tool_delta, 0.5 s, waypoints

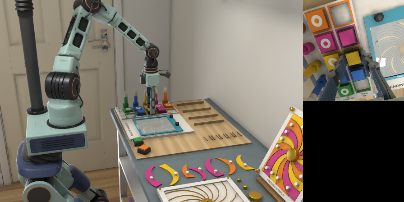R -4 692 1657, 0 100 0, 27 0 -96, 39. Base. Camera 747, 0 37 93, 100 0 0

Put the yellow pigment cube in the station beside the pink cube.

R500499503500500500515
